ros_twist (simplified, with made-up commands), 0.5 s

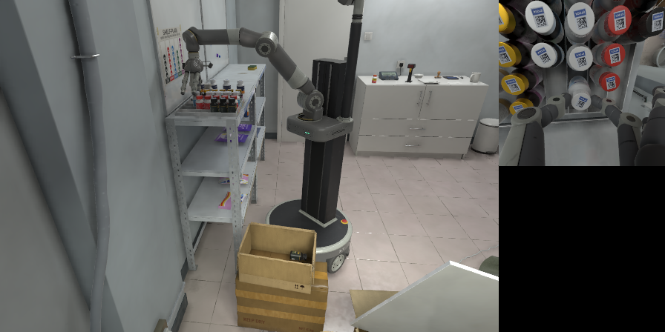R 560 -388 1188, 8 7 -99, 72 69 11, 31, tips 0 -30 176, 30 121 160, 0 24 178, -30 122 159. Base. Camera 1325 1140 1577, -53 -72 -46, -80 60 -3

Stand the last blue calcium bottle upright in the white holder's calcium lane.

twist: {linear: {x: -0.011, y: 0.006, z: 0.023}, angular: {x: -0.01, y: 0.01, z: 0.31}}
gripper: {position: 0.015}
thumb: {thumb_x: 0.000, thumb_y: 0.002, thumb_z: 0.000}
index: {index_x: 0.000, index_y: -0.013, index_z: 0.009}
middle: {middle_x: 0.000, middle_y: -0.002, middle_z: 0.000}
ring: {ring_x: 0.000, ring_y: -0.014, ring_z: 0.012}
cmd_vel: {linear: {x: 0.000, y: 0.000}, angular: {z: 0.000}}
